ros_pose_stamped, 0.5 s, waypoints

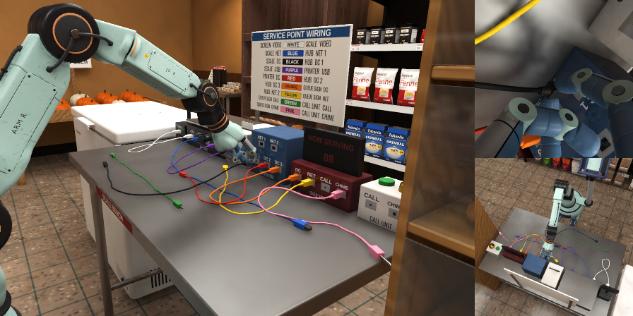R 650 60 847, 60 1 -80, 80 2 60, 18, tips 0 27 101, 12 3 143, -11 2 142. Base. Camera 31 -738 1153, 57 77 -28, 81 -59 1
pose: {position: {x: 0.6497, y: 0.0601, z: 0.8468}, orientation: {x: 0.664, y: 0.677, z: 0.226, w: 0.224}}
gripper: {position: 0.0180}
thumb: {thumb_x: 0.0000, thumb_y: 0.0274, thumb_z: 0.1005}
index: {index_x: 0.0120, index_y: 0.0025, index_z: 0.1434}
middle: {middle_x: -0.0111, middle_y: 0.0016, middle_z: 0.1420}
base: {forward: 0.0000, left: 0.0000, turn_left: 0.000}

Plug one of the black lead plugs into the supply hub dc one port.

pose: {position: {x: 0.6646, y: 0.0644, z: 0.8453}, orientation: {x: 0.662, y: 0.678, z: 0.229, w: 0.224}}
gripper: {position: 0.0031}
index: {index_x: -0.0069, index_y: -0.0014, index_z: 0.1327}
middle: {middle_x: 0.0084, middle_y: 0.0005, middle_z: 0.1312}
base: {forward: 0.0000, left: 0.0001, turn_left: 0.000}
